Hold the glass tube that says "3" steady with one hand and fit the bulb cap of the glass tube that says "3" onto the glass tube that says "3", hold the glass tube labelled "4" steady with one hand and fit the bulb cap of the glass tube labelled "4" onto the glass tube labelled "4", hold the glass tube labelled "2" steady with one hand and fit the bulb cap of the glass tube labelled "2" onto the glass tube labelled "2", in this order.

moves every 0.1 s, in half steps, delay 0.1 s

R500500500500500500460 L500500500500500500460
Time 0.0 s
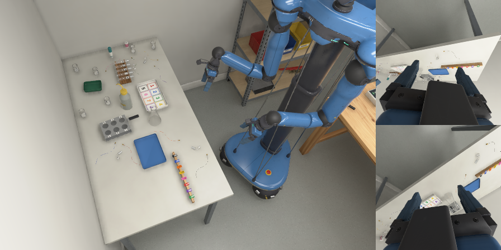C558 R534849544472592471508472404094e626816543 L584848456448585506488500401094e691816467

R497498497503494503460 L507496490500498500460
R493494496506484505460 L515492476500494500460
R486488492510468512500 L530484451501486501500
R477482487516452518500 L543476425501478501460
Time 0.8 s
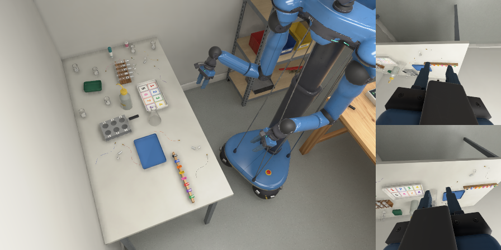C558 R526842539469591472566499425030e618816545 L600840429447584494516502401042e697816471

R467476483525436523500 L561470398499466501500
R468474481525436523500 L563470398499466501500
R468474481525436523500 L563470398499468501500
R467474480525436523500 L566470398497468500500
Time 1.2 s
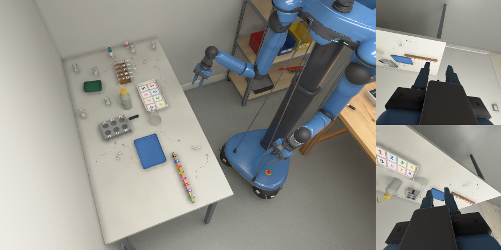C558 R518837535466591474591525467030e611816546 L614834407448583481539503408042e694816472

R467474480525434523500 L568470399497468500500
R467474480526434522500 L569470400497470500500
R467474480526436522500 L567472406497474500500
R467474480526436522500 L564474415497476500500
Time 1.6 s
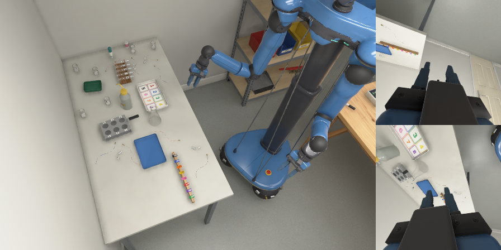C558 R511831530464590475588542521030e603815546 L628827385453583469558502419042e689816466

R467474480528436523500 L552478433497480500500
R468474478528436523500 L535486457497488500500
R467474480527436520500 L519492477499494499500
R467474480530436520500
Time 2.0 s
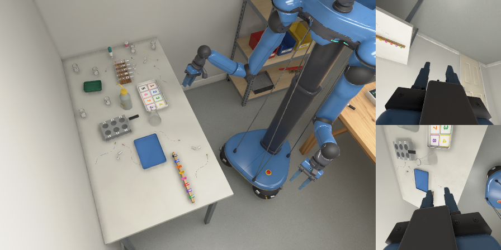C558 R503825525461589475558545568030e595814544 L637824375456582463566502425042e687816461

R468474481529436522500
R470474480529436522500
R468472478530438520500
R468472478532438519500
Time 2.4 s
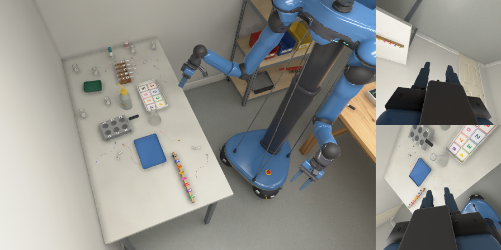C558 R496820521459588476511531595030e587811542 L637824375457582463566501425042e687816461

R470474480532436519500
R470474480532436519500
R474476481527442518500 L500500500
R477480484524450515500
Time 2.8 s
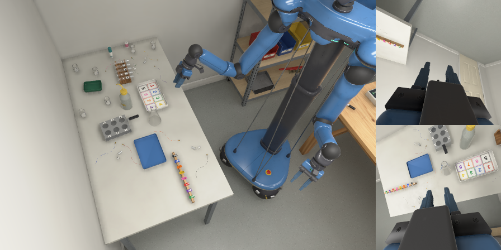C558 R489814516458588477463506593030e579808540 L637824374457582463566501425042e687816461

R484486491517466511500
R493492496507486504500
R501498499
hold
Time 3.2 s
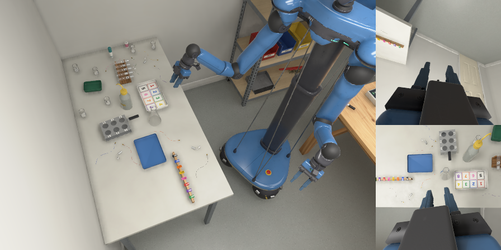C558 R487812515457588478449497586030e577807539 L637824374457582463566501425042e687816461

hold
hold
L500500500
R500506500e500506500 L500506500e500506500
R500516500e500516500 L500516500e500516500
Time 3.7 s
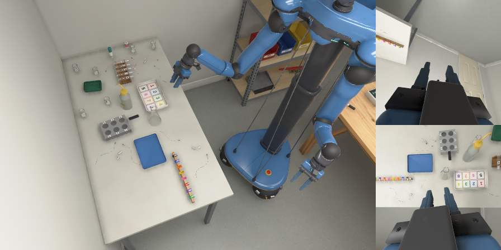C558 R487812515457588477449497586030e577807539 L637824374457582463566501425042e687816461

R500526500e500528500 L500526500e500528500
R500534500e500536500 L500534500e500536500
R500544500e501542501 L500544500e500540503
R500552500e507544501 L500552500e503542506
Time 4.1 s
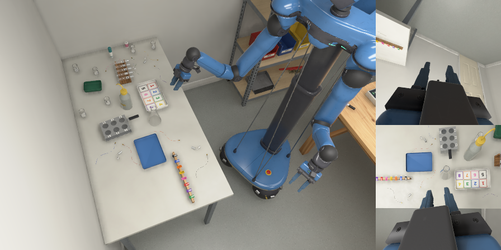C558 R487819515457588477449497586030e577813539 L637831374457582463566501425042e687821461

R500546500e504542501 L500546500e502540504
R500538500e500540500 L501538501e500540500
R500540500e500540500 L501540501e501540501
R500540500e500540500 L500540500e500540500
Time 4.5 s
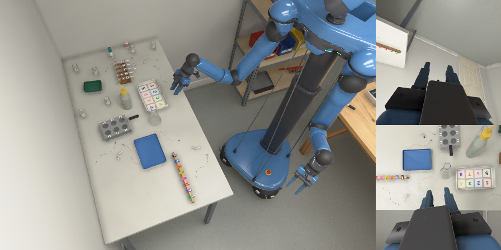C558 R487831515457588477449497586030e578824539 L637843375457582463566501425042e687833462

R500538500e500540500 L500538500e500540500
R500536500e500540500 L500536500e499540499
R501540501e500540500 L500538500e500540500
R501538501e500540500 L500538500e500540500
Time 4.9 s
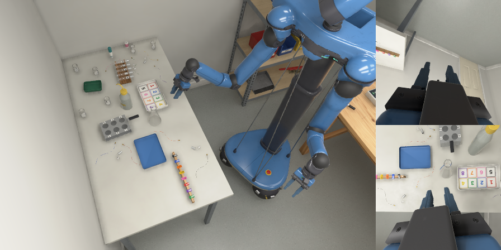C558 R487839515457588477449497586030e578831539 L637850375457582463566501425042e687840462

R500538500e500540500 L500540500e500540500
R500540500e500540500 L500540500e500540500
R500540500e500540500 L500540500e500540500
R500540500e500540500 L500538500e500540500
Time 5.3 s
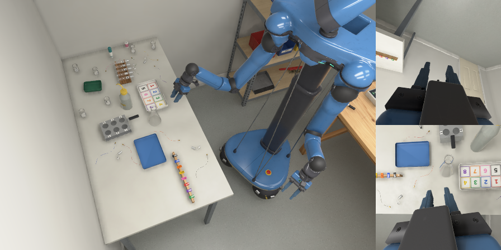C558 R487849515457588477449497586030e578842539 L637860374457582463566501425042e687851462

R500538500e500540500 L500538500e500540500
R500538500e500540500 L501538501e500540500
R500538500e500540500 L501540501e500540500
R500538500e500540500 L501538499e500540500
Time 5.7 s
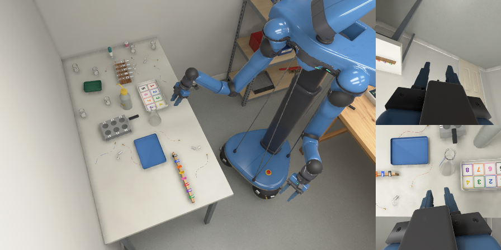C558 R487858515457588477449497586030e578851539 L637869375457582463566501425042e687860462

R500538500e500540500 L500538500e500540500
R500532500e497538500 L500532500e500540497
R501524501e493534499 L500524500e498538493
R501514501e496522499 L500514500e498522496
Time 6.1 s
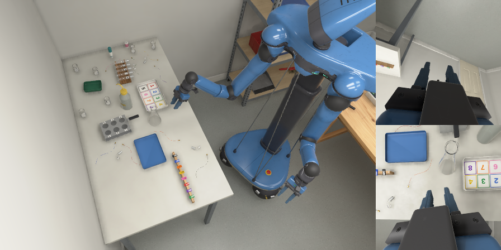C558 R487864515457588477449497586030e577858539 L637876374457582463566501425042e687866461

hold
hold
hold
hold
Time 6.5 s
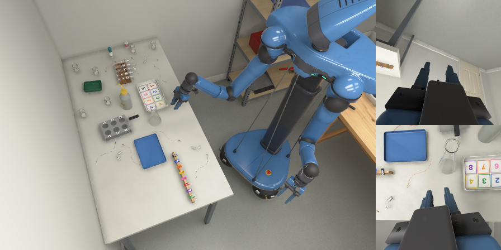C558 R487865515457588477449497586030e577860539 L637877375457582463566501425042e687869461

hold
B500499500
R500500500 B501494499
B502486497
B503478495
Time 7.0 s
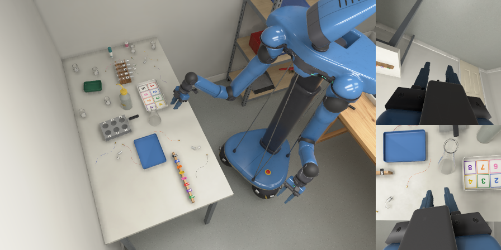C558 R486865517457587478449497586030e575860541 L635877376456582463566502425042e684869463

B504470494
B505463493
B505457491
B506451490
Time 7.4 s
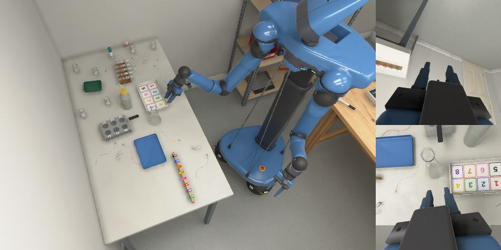C558 R473865532457588479451497587030e563860554 L619877388456582464564501423042e671869473

B507446489
B507442488
B507439487
B507436487
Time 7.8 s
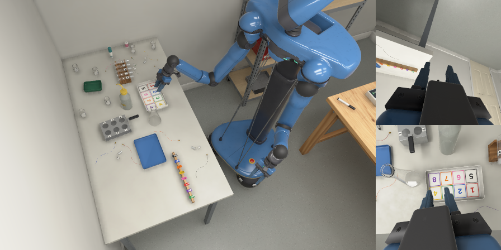C558 R457865552456588480454497589030e550860569 L598877404455582466562501421042e655869485

B508435487
B508435486
B508436486
B507437487
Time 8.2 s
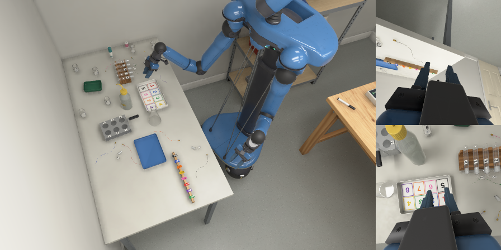C558 R434866584455588482458497591030e525860599 L567877429453582468558501419042e626869509

B507441488
B507445489
B507449490
B505454491
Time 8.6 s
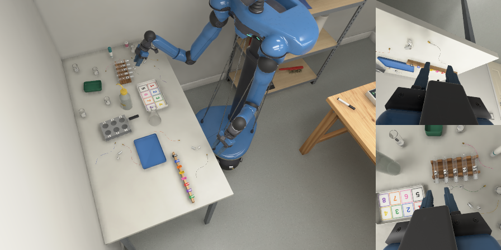C558 R417866609455588484461497592030e509860620 L545877449452582469555501417042e607869527

B505461492
B504468493
B503476494
B502483496
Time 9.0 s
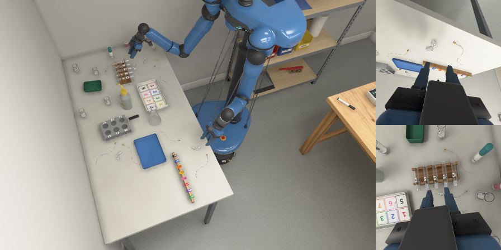C558 R408866623454588484463497593030e502860631 L533877461451582470553501415042e598869537

B501491498
hold
hold
hold
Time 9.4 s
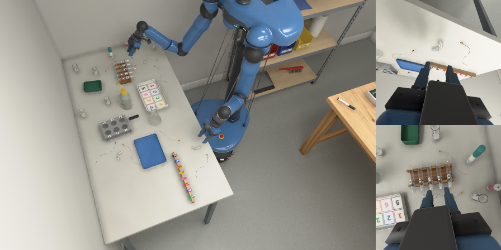C558 R407866627454588485464497593030e499860636 L531877463451582470553501415042e594869540

hold
hold
L496508502
L494520500
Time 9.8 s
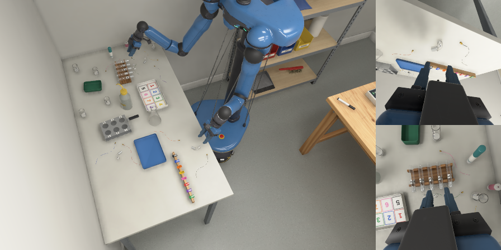C558 R407866627454588485464497593030e499860636 L530878463451582470553501415042e594869540

L493528499500502500500
L493528499
L496520502
hold
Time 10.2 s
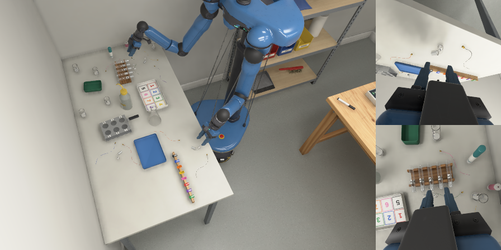C558 R407865626454588485464497593030e499860636 L529883463451582471552501415042e595869542

hold
L500498500
hold
hold
L499506499
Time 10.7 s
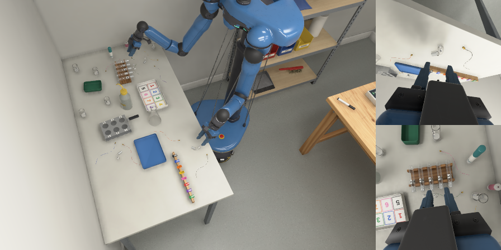C558 R407866626454588485464497593030e499860636 L529883463451582471552501415042e595869542

L496516499
L494528497
L493536496
L493540496
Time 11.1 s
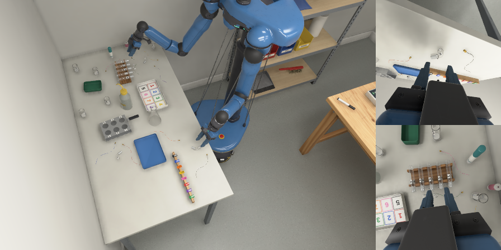C558 R407866627454588485464497593030e499860636 L528889463451582471552501415042e596869543

L491540495499500501500
L493536496
L496528496
L499514499
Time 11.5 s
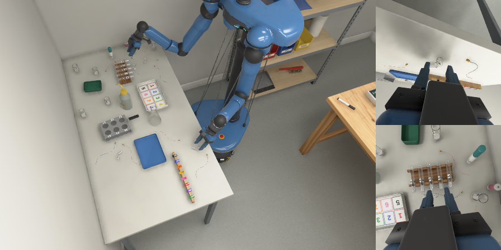C558 R407866626454588485464497593030e499860636 L526897462450582471552501415042e597869544

hold
hold
hold
L500500500
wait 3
L500506497
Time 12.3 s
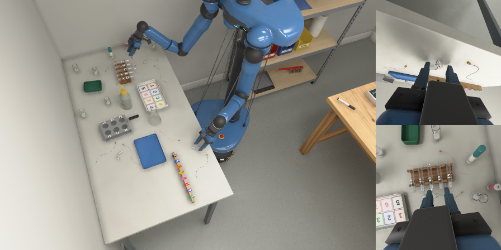C558 R407866626454588485464497593030e499860636 L526898462450582471552501415042e597869544

L500512497
hold
L500504500
hold
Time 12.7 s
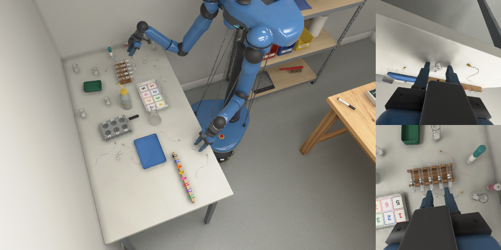C558 R407866626454588485464497593030e499860636 L526899461450582471552501415042e597869544

hold
L500498500501500501460
L500498500501500501460
L501500501500500500460
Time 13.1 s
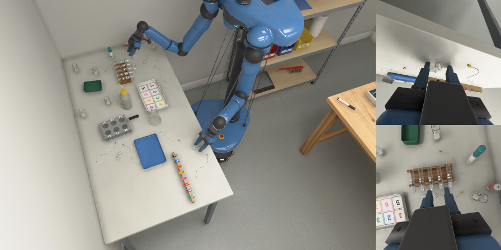C558 R407866627454588485464497593030e499860636 L526899461450582471552502415042e597869544

L501500501
L500500500500500500471
hold
R497500500 L500498500
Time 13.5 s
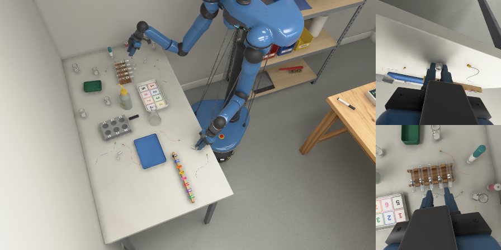C558 R407866627454588485464497593030e499860636 L526900461450582471552502415017e597869544

R487510502498500496500 L501488501
R472522504498502490500 L503474503
R449542507501504482500 L502458504499502499500
R434556509499504475500 L497446506497506497500
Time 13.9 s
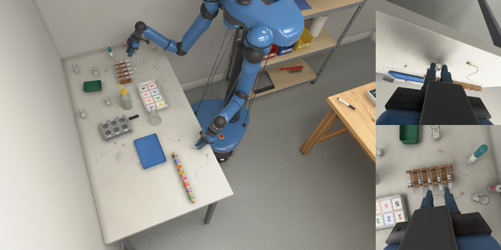C558 R402869627459590485465500594030e493857636 L526896462450582471552501415017e596869544

R434556506498504470500 L483450515491518497500
R446548507498504473500 L468460525484534496500
R468530505499502483500 L453474538476548494500
R486514503501500490500 L443484546471558492500
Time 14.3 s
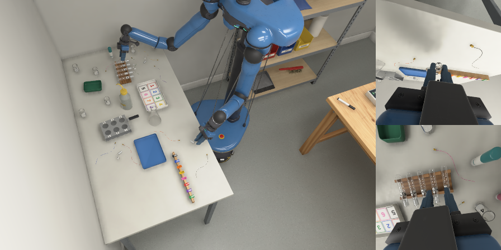C558 R389881629478596484468508594030e478846637 L521886466447581473535491407017e595869542

L439488550467562494500
L439488553466562495500
L438488554466562495500
L438488554467562497500
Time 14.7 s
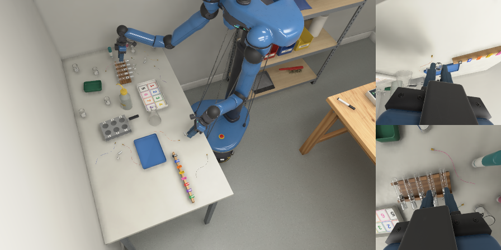C558 R388882629481597485468508594030e477845637 L508883477440577479488466407017e594869542

L439490556466560498500
L439488556462560500500
L441488557462560500500
L442488558463560501500
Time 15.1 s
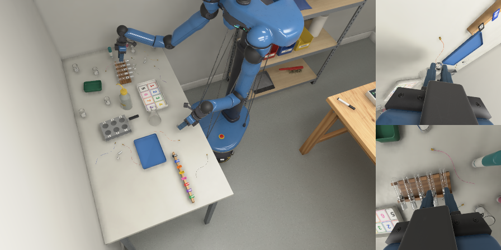C558 R388882629481597485468508594030e477845637 L494881490434574487449443435017e591869541

L444488560462560503500
L444488560461560504500
L444488560459558505500
L445488561458558507500
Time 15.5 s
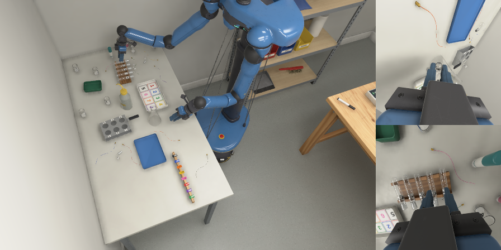C558 R388882629481597485468508594030e477845637 L483879502429571496432431476017e588869540

L447488562459558508500
L447488562459556508500
L447488562458556510500
L448488564456556511500
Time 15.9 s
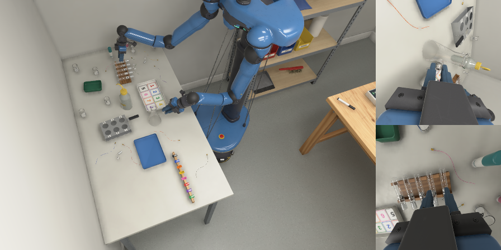C558 R388882629481597485468508594030e477845637 L469876517426566507440429536017e581868539

L449488562457554514500
L449488562457554514500
L449490562455554515500
L449490562454552517500
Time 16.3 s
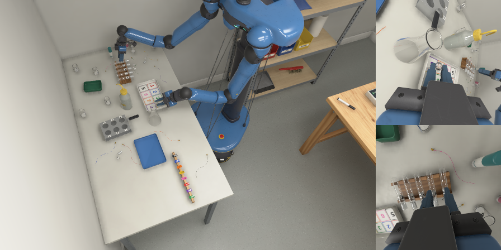C558 R388882629481597485468508594030e477845637 L457873532424563517471444578017e573866539

L452490562455552518500
L452490562455552518500
L452492562454550520500
L452492562454550520500
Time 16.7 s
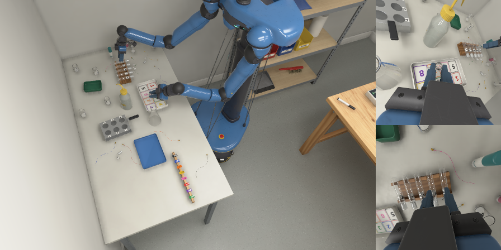C558 R388882629481597485468508594030e477845637 L446872546424560526513474596017e564863541

L454492561454550520500
L454492561454550523500
L454496561454550523500
L455496559454548523500
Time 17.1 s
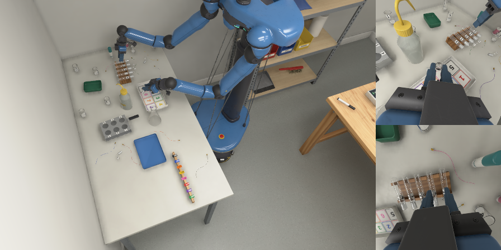C558 R388882629481597485468508594030e477845637 L435870559426558534550513586017e554858543

L456498558455548524500
L458498556455548524500
L463500551461542521500
L470500541468534517500
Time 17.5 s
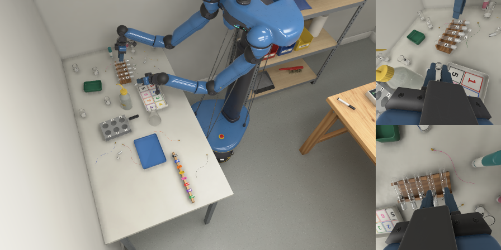C558 R388882629481597485468508594030e477845637 L427870571429558540569544557017e546854546

L484500523480520509500
hold
hold
hold
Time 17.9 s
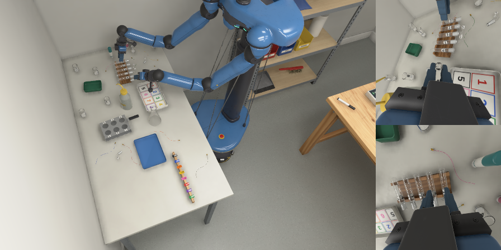C558 R388882629481597485468508594030e477845637 L422870577432559543573558537017e541850548

hold
hold
R495502506 L503500511500502500500
R489506512 L506500525501504501500
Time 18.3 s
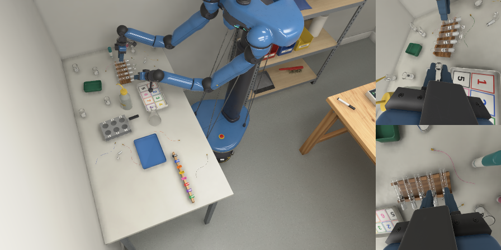C558 R388882629481597485468508594030e477845637 L423870577432559543573557537017e541850548

R489506514497500500500 L510498545501506501500
R489506514 L515498560501508501500
R493504510 L519500573500512500500
R496500504 L521500577500512500500
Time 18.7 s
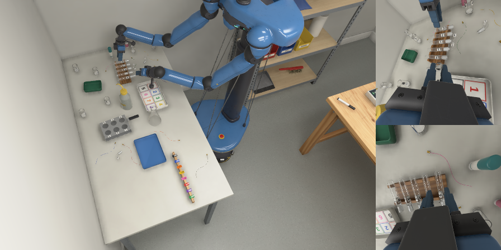C558 R385884632481597484468510594030e475843638 L426871590434558548575558533017e542851552

L522500579501512501500
L524500577503512500500
L525502576501514499500
L525502576501512499500
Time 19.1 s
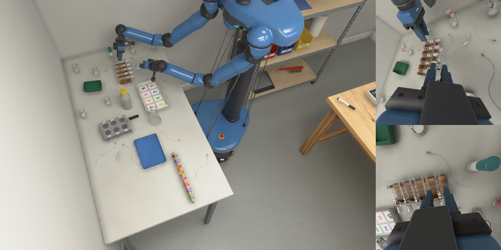C558 R385884632481597484468509594030e475843638 L431871607439558555578557526017e543851558

L522502567501510499500
L519502553501508499500
L511500529500506500500
hold
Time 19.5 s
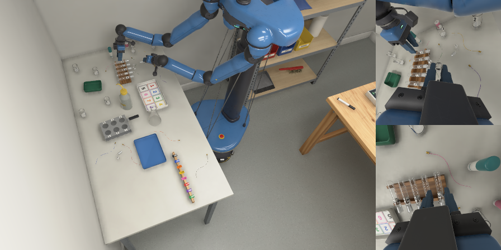C558 R385884632481597484468509594030e475843638 L435871619443558558580557521017e544850562

hold
hold
hold
L501500501
hold
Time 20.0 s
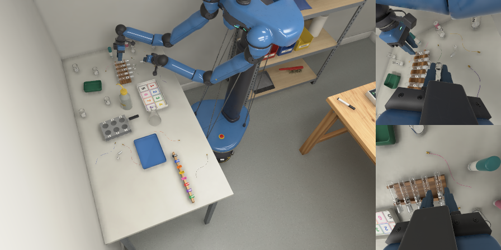C558 R385884632481597484468509594030e475843638 L435871619443558558580557521017e544850562

hold
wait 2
R500504500
R500510500501500501500
R501520499
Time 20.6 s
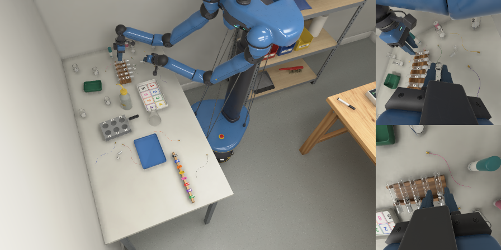C558 R385885632480597484468509594030e475843638 L435871619443558558580557521017e544850562

R501528499
R499530499
R499530499
R499526499
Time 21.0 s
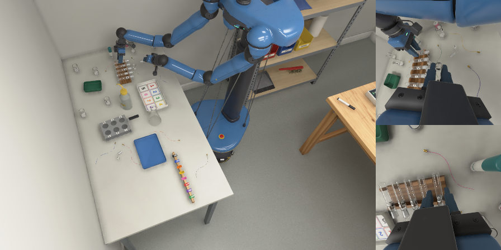C558 R385891632480597484468509594030e476844638 L435871619443558558580557521017e544850562

R500520497
R501510499
hold
hold
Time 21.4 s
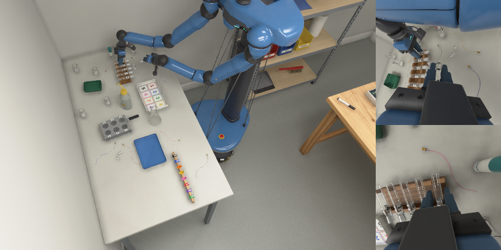C558 R385894632480597484468509594030e476844638 L435871619443558558580557521017e544850562

R500498500
hold
hold
hold
R500498500500500500470
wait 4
